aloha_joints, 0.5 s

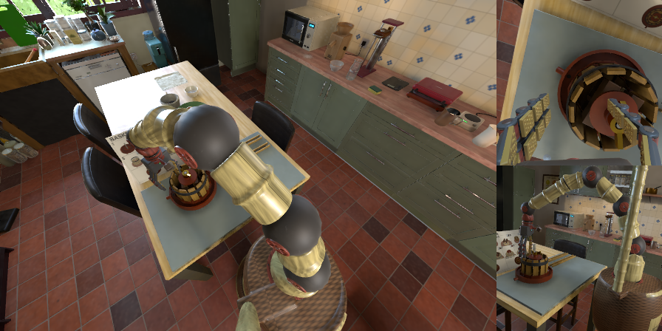R joints -36 24 20 81 1 54 -1, 553 385 206, 0 1 -100, 60 -80 -1, 93. Torso joints 356. Base. Camera 46 175 910, 53 -19 -82, -33 -94 1
[-0.629, 0.425, 0.356, 1.413, 0.010, 0.936, -0.025, 0.70, 0.356, 0.000, 0.000, 0.000]

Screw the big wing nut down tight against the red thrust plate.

[-0.561, 0.378, 0.378, 1.468, 0.008, 0.905, -0.277, 0.70, 0.356, 0.000, 0.000, 0.000]
